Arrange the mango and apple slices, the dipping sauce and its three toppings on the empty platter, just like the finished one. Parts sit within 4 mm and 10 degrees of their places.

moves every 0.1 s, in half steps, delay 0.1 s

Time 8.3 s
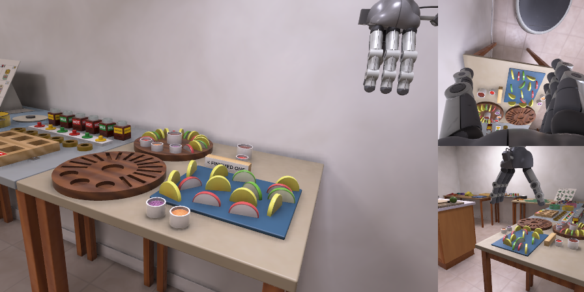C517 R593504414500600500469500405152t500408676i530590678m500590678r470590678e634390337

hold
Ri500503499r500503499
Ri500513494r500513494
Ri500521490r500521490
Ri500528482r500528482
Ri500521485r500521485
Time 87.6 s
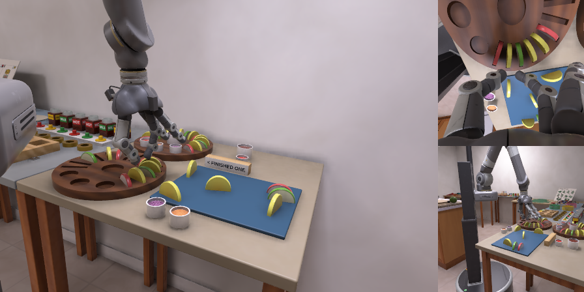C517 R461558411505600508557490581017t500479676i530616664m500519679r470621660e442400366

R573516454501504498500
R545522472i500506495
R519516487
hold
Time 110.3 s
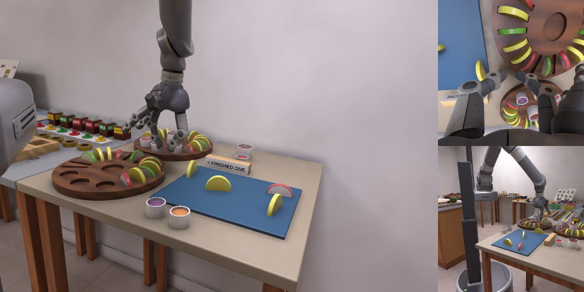C517 R471558439490599505411489545016t500479676i530624657m500519679r470624657e475419366

R610500436498506499500i500500501e542502441
R608500437500506500500
R606500438500506500500i500500501
R607500436498508499500
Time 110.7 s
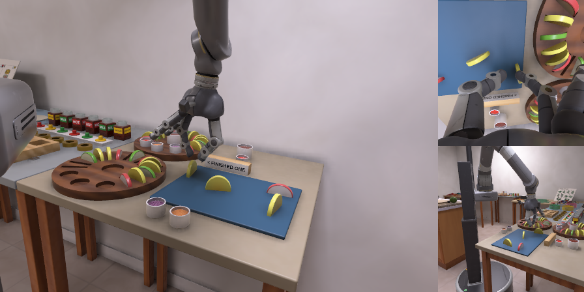C517 R494558425490599506413489549016t500479676i530625657m500519679r470624657e484419353

R607500436498508499500
R607500436500506500500
R608500435500506500500i500501499e525512461
R607502436e514508480
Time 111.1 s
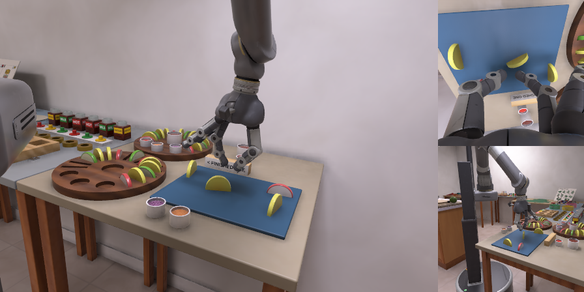C517 R518558410491599506416489553016t500479676i530624658m500519679r470624657e490422343

R603504441498504499500e511510493
R598508444498504499500e514516496
R570516457i500502498e515520497
R543522474500502497500e513518503
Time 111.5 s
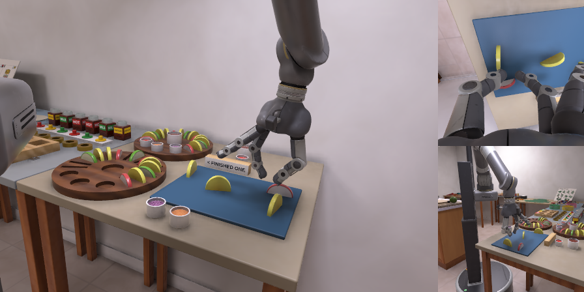C517 R538560398490599506417489555016t500479676i530623658m500519679r470624657e494426341

R519516490e505510507
Re500502506
hold
R498498499500500500500
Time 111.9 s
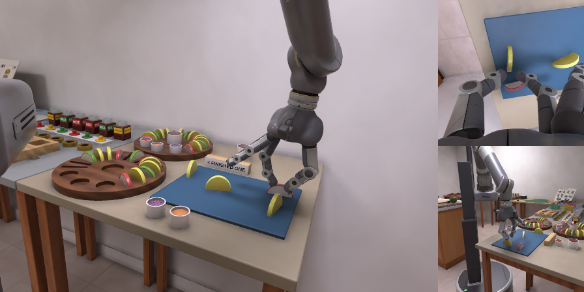C517 R541562397492599506417490555016t500479676i530623659m500519679r470624657e494427342

hold
R500500500
R500504500
R500516500
R498528499
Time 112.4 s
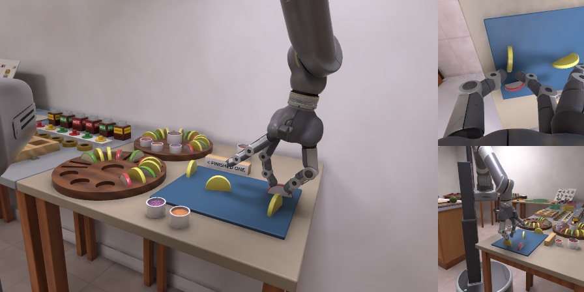C517 R541564397491599506417490555016t500479676i530623659m500519679r470624657e495428342

R498534499
R500530500t500505500i500502498m500494500
R500516500
R500504500t500505500m500494500
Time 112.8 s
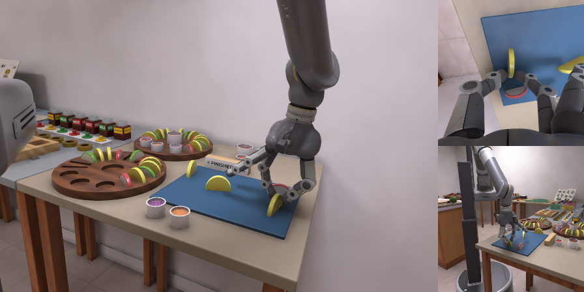C517 R541570397491599506417489555010t500482676i530622659m500515679r470624657e497431343

Rt500506500m500493499
Rt500502499m500497498
Rt500502499i500500499m500495498r500496503
R500496500i500499501r500494505
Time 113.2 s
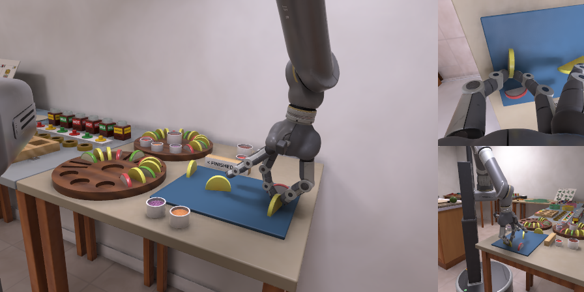C517 R541570397491599506417490555006t500484676i530622660m500513678r470624657e497431343

R500478500i500498502r500494505
R499458502t500502499r500495504
R495442503500502500500i500499500r500495504
R485438508i500499501r500495504
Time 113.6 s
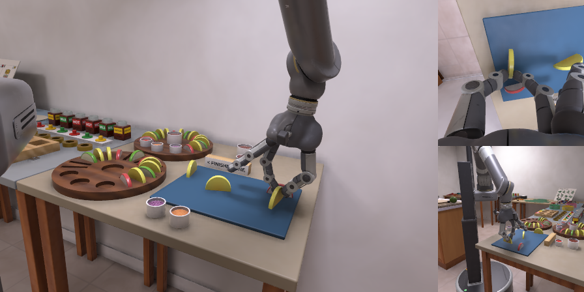C517 R540562397492599506418490556006t500484676i530619662m500513678r470617663e494426342

R457448526
R427462546500502500500i500496503
R406480561499504502500i500499501
R398492568
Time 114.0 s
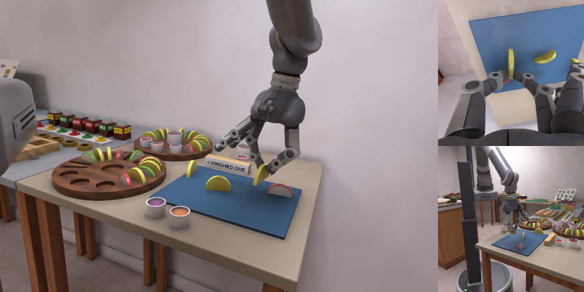C517 R526553406492599506419490557006t500484676i530616664m500512678r470614666e485418346

R395500568499504502500i500500499
R396500566500504500500i500500499
R393500567500504500500
R393500567500504500500i500497502
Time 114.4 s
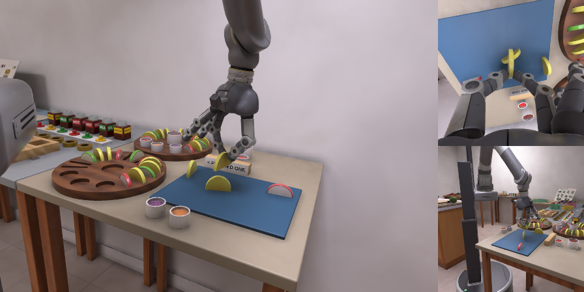C517 R503553421492600506421490560006t500484676i530616663m500512678r470613666e476414356

R395500568502504501500
R395500568502504501500
R396500566500504500500
R395498568500504500500
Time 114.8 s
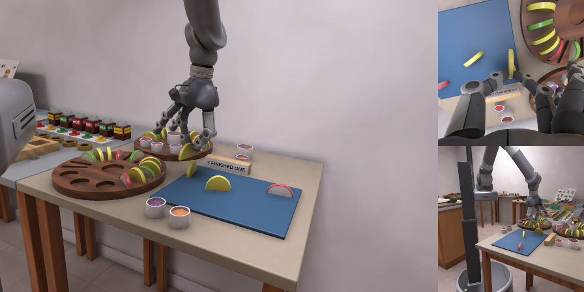C517 R483553434492599506422490562006t500484676i530613666m500512678r470613666e469412364

R395498568502504501500
R396502566502504501500
R403508562
R414514555500502500500
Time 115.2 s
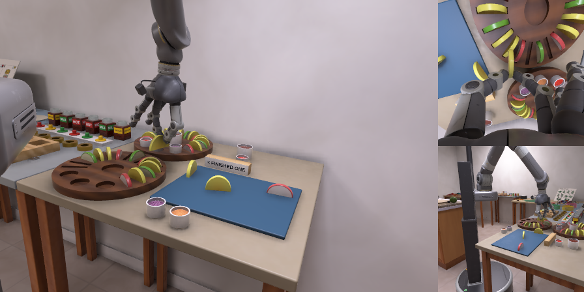C517 R458554451492599506424490565006t500484676i530613666m500512678r470613666e456414378

R445528534
R476540516
R495544503e512528520
R499540502502500501500
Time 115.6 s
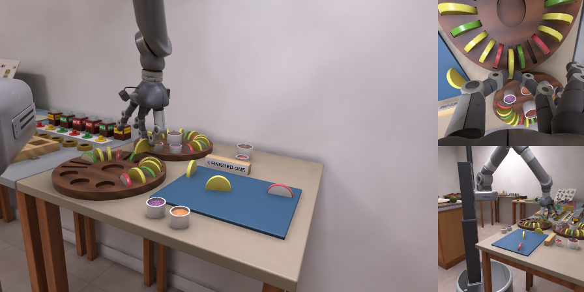C517 R450562456492600506425490565006t500484676i530613666m500512678r470613666e454420386

R500524500
R500508500
hold
hold
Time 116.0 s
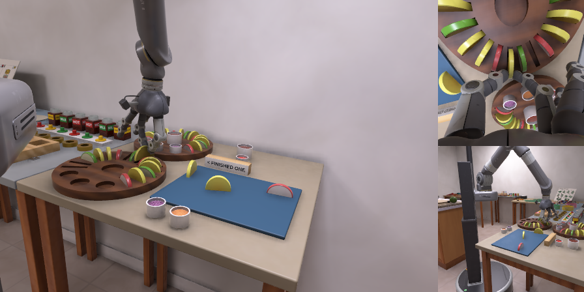C517 R450565456492599507425490565006t500484676i530613666m500512678r470613666e455422387

R500504497497500500500
R500506497496500499500
R498508499496500499500
R497510500
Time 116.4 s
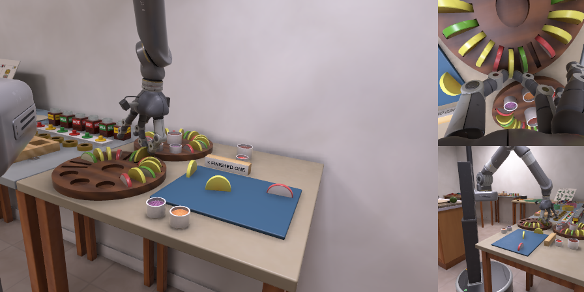C517 R450566456492600504425491566006t500484676i530613666m500512678r470613666e455423388

R498512499
R500510500
R500508500
Rm500498499
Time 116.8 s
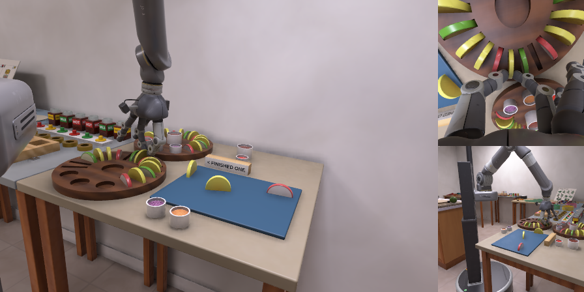C517 R449568456492600504425492566006t500484676i530613666m500512678r470613666e455424389

R500502500t500501500m500499500
Rt500499500m500501500
Rt500497500m500502500
Rt500496500m500503500
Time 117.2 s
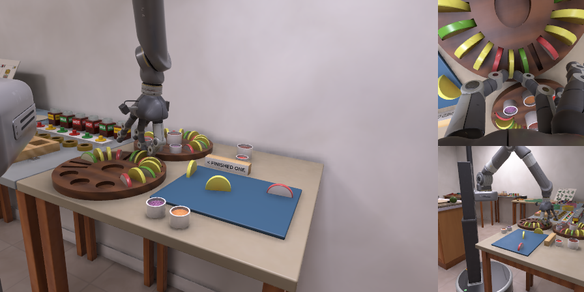C517 R449569456492600504425492566008t500483676i530613666m500514679r470613666e455424389

hold
Rt500499500i500503498m500503500r500503498
Ri500507495r500507495
R501496498t500499500i500509493m500503500r500508493
R501478498i500508494r500507494
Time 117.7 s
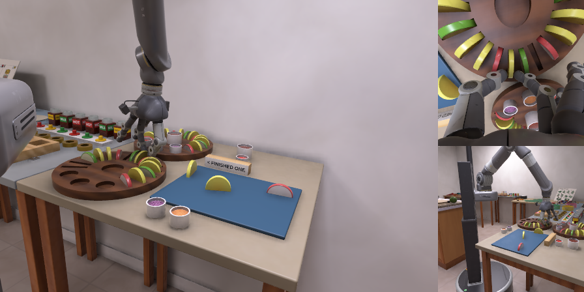C517 R449569456492600504425492566014t500480676i530617663m500517679r470618663e455424389

R503460500i500506495r500505496
R516456493500504500500r500504497
R536464483500510500500
R570476470500518500500i500502498
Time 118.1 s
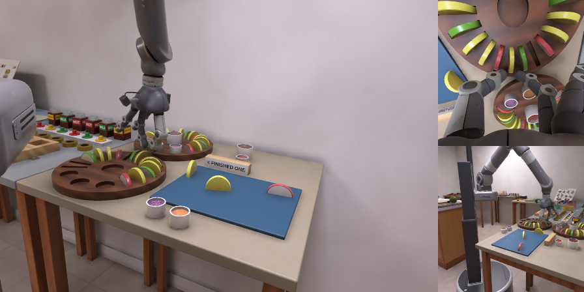C517 R452561455493600504426492567016t500479676i530622659m500519679r470625657e455419384

R599486458500526500500
R614496450502534501500i500504496
R618500448502540501500
R617500450500544500500
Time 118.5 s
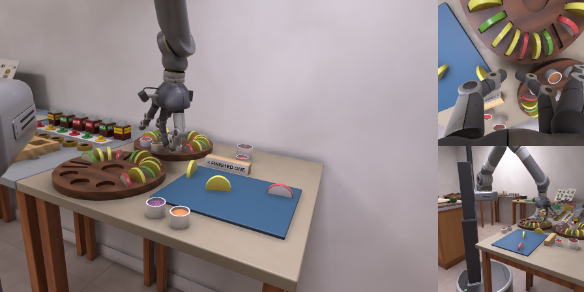C517 R474558445493600507443491582017t500479676i530622659m500519679r470625657e463416375

R617498450500546500500i500504496
R617500450501548498500
R618500448501548498500i500503497
R615500448501546498500
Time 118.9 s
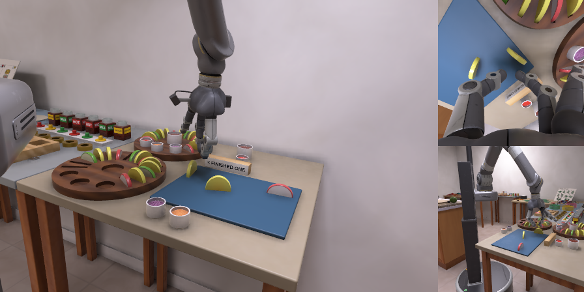C517 R499558434496599509475490596017t500479676i530622660m500519679r470625657e471417368

R617500450500546497500
R617500450498544499500
R615502451500540500500
R612508451501536498500i500503497
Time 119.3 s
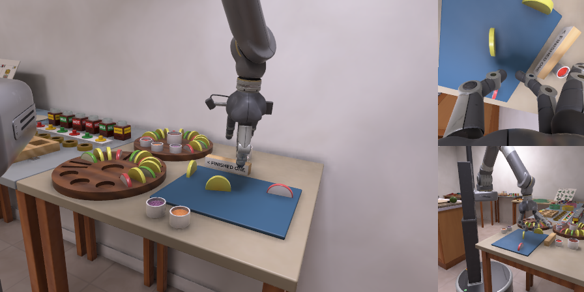C517 R525558423500600510509490599017t500479676i530621660m500519679r470625657e478420364

R603516453500530497500
R573528467500520497500
R538534483501512498500i500503497
R515522495
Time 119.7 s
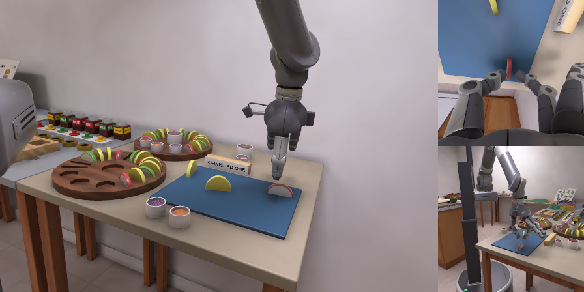C517 R544563414502599510529490595017t500479676i530620661m500519679r470625657e486428363

hold
Ri500503497
hold
Ri500503497
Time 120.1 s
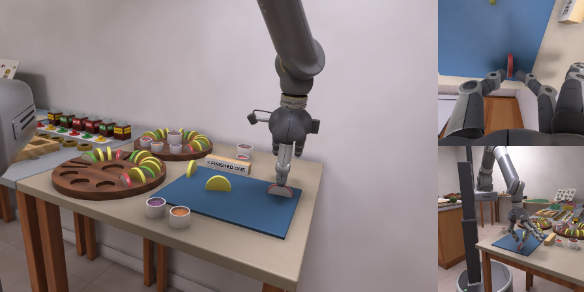C517 R545565414503599510530489595017t500479676i530618663m500519679r470625657e486428363

Ri500507494
R500502500
R500512500
R499522502i500503497
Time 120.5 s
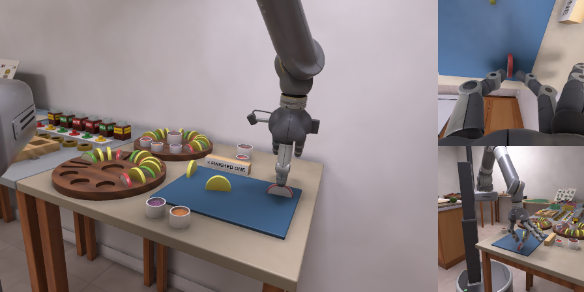C517 R545566413503599510530489595017t500479676i530624658m500519679r470625657e487429363

R499526502
R500524500t500505500m500494500
R500514500t500506500
R500504500m500494500
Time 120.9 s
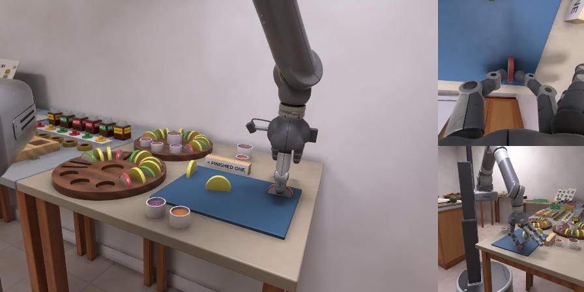C517 R545571414503599510530490595010t500482676i530624657m500515679r470625657e488432364

Rt500506499m500493499
Rt500502499m500496498
Rt500502499i500496504m500495498r500497502
R500496500i500493506r500496504
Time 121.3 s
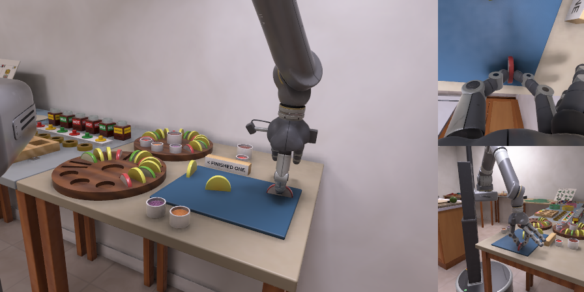C517 R545571414503599510530489595007t500484676i530624657m500513679r470624658e488432364

R498478499i500493506r500496504
R494456500t500503499i500496503r500493505
R473436504500498500500i500497502r500496503
R447428507500496500500i500497502r500499501e456438484
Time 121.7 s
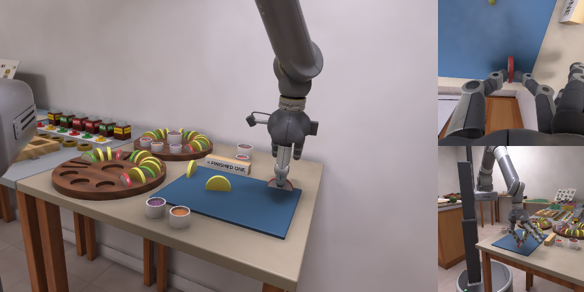C517 R543562414503599510529489595006t500484676i530617663m500513679r470614666e484425363

R414444511500494500500i500496503r500504497e448438487
R390470512499492502500
R378490514499490502500
R376498516499490502500
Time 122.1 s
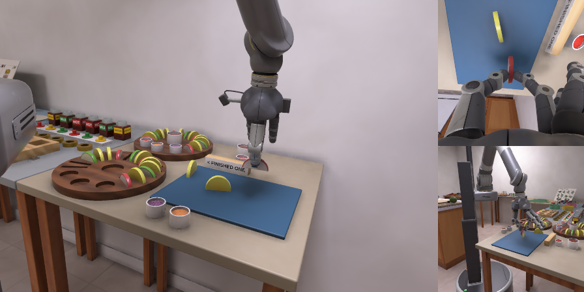C517 R521554417503599511524489597006t500484676i530614666m500513679r470618663e472413361

R375500514499490502500
R376500513499490502500
R378500514500490500500
R376500516500490500500
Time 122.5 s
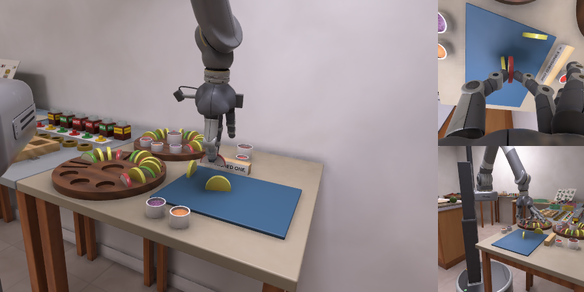C517 R494554420502599511516489598006t500484676i530613666m500513679r470618663e459406364

R376500516499488502500
R376500516499488502500
R378500514499488502500
R378500514499488502500
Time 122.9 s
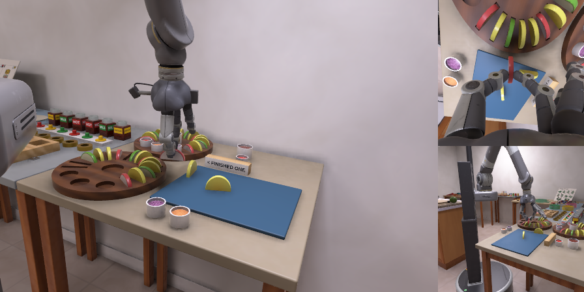C517 R466554424501599510508490599006t500484676i530613666m500513679r470618663e446402367

R378500514500490500500
R376500516502490501500
R375500514500490503500
R378500514499490502500
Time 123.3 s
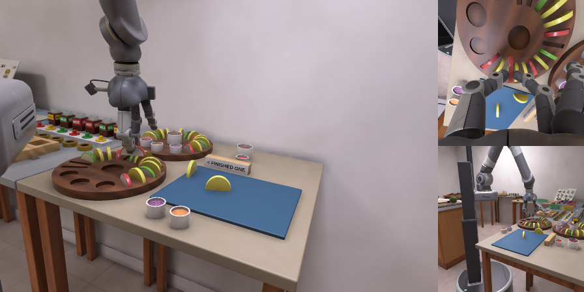C517 R439554427500599511500489599006t500484676i530613666m500513679r470618663e432400370

R378500514500490500500
R378502514502492501500
R386506513500494503500
R402514511499494502500
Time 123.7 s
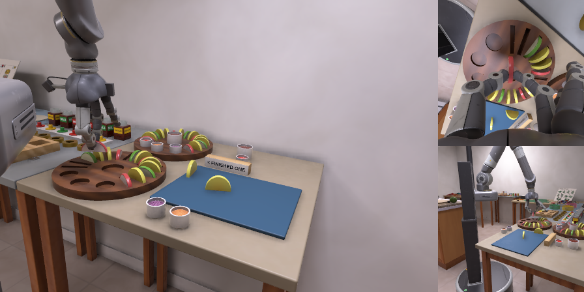C517 R413555430499599510494490599006t500484676i530613666m500513679r470618663e418401373

R435530508
R468542504502498501500
R492544501
R502540501
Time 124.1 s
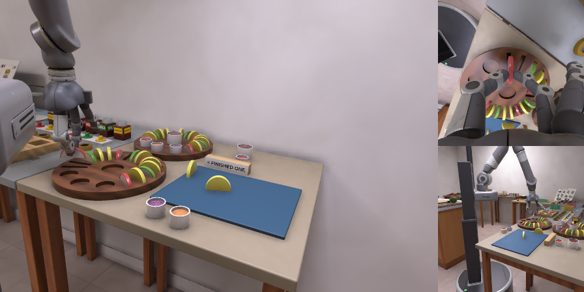C517 R403563431499599510492490599006t500484676i530613666m500513679r470618663e412406380

R503524500
hold
hold
hold
